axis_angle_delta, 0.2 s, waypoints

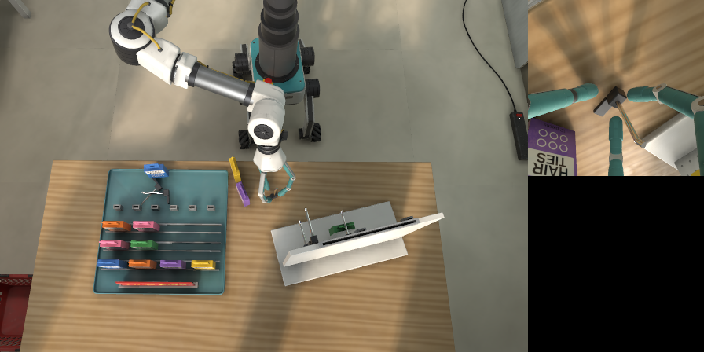R 708 -108 23, 36 3 -93, 83 44 34, 34, tips 0 -29 201, 18 10 200, -18 10 200. Base. Camera 997 -165 1139, -30 3 -95, 10 99 0

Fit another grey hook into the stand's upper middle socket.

position: 0.3 0.4 -0.2; rotation: -0.48 0.87 -0.13 18.5; gripper: 3.8; thumb: 0.0 -0.5 0.1; index: 0.0 0.0 0.0; middle: 0.0 0.0 0.0
base: 0.0 0.0 0.0
